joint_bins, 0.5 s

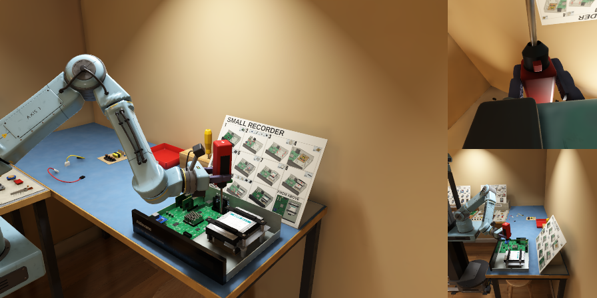R joints 7 52 -48 118 13 -86 -115, 559 -398 235, 86 -51 -6, 51 86 -1, 41. Torso joints 537. Base. Camera -118 -935 656, 72 58 -37, 63 -78 2

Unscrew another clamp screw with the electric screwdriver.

160 149 130 88 114 131 143 113 128 128 128 128
